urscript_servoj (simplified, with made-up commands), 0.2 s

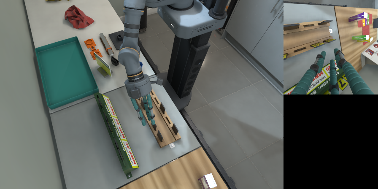R joints 4 -55 53 95 80 26 -66, 470 480 978, 0 60 -80, -50 69 52, 32. Torso joints 873. Camera 632 765 1722, -22 -48 -85, -91 42 0
servoj([0.0721, -0.9601, 0.9280, 1.6616, 1.3934, 0.4558, -1.1538])
rq_move(191)
set_torso([0.873])

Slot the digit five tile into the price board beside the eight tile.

servoj([0.0627, -1.0400, 0.9719, 1.6235, 1.5034, 0.4023, -1.1604])
